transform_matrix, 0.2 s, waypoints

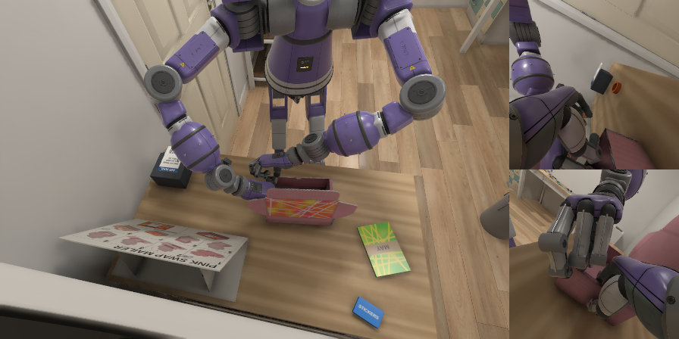R 440 -157 31, 1 14 -99, 5 99 14, 5, tips 14 37 123, 21 57 125, 4 57 124, -13 56 122. L 386 -175 72, 39 -44 -81, 28 89 -35, 17, tips 14 -26 107, 17 -73 107, 6 -43 74, -10 -40 66. Base. Camera 813 -128 828, -53 -8 -84, 1 99 -10
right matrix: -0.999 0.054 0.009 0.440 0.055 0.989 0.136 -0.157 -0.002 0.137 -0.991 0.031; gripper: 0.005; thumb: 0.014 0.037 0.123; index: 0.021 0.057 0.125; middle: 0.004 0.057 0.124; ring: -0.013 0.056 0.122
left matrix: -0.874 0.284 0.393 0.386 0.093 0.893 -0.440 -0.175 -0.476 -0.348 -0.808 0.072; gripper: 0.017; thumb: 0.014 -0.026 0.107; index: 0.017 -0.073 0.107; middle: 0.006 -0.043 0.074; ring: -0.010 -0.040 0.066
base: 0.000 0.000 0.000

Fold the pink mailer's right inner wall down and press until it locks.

right matrix: -0.998 0.055 0.007 0.443 0.055 0.989 0.138 -0.157 0.001 0.138 -0.990 0.031; gripper: 0.000; thumb: 0.018 0.065 0.110; index: 0.019 0.038 0.117; middle: 0.005 0.050 0.121; ring: -0.012 0.050 0.120
left matrix: -0.874 0.285 0.393 0.389 0.092 0.892 -0.442 -0.175 -0.476 -0.351 -0.806 0.070; gripper: 0.046; thumb: 0.024 0.003 0.107; index: 0.016 -0.076 0.107
